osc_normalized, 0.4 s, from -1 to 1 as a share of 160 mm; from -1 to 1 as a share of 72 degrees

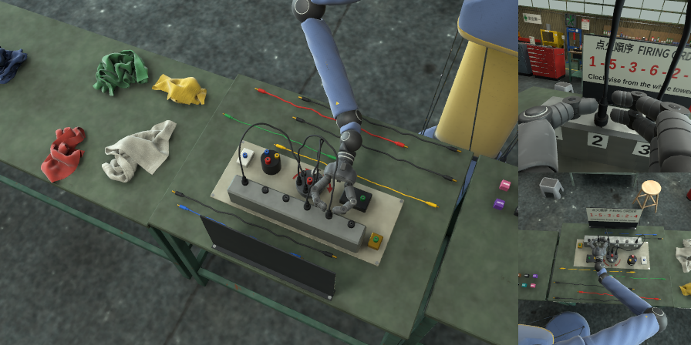R 852 -306 1005, 97 17 -15, 18 -98 6, 19, tips 0 -22 159, 15 20 160, -15 20 160. Base. Camera 1499 -17 2623, -36 -31 -88, -50 86 -9

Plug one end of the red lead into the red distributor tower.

[-0.082, -0.015, 0.033, 0.000, 0.000, 0.000, 0.77, 0.000, 0.006, -0.001, 0.000, 0.000, 0.000, 0.000, 0.000, 0.000, 0.000, 0.000, 0.000]
